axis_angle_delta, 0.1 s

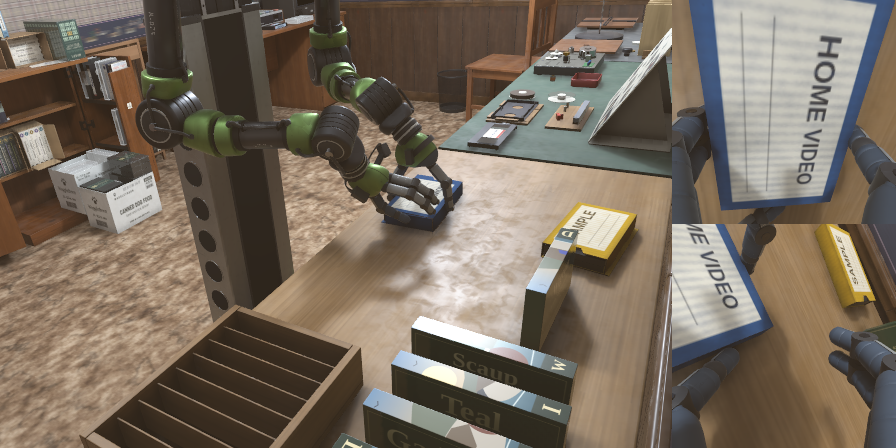R 434 -40 58, 67 42 -62, 74 -28 61, 80, tips 0 -49 146, 12 48 147, -12 48 147. L 392 65 23, 10 1 -99, 99 9 10, 107, tips 0 63 147, 12 -62 148, -12 -61 148. Base. Camera 880 -881 541, -54 70 -47, 81 58 -8

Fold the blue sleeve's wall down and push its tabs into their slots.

right position: 0.2 -0.2 0.1; rotation: 0.88 0.46 -0.06 0.6; gripper: 7.9; thumb: 0.0 0.1 0.0; index: 0.0 0.0 0.0; middle: 0.0 0.0 0.0
left position: -0.1 0.0 -0.3; rotation: -0.03 -1.00 -0.01 0.5; gripper: 9.0; thumb: 0.0 -1.6 0.1; index: 0.0 1.1 0.1; middle: 0.0 1.0 0.1
base: 0.0 0.0 0.0
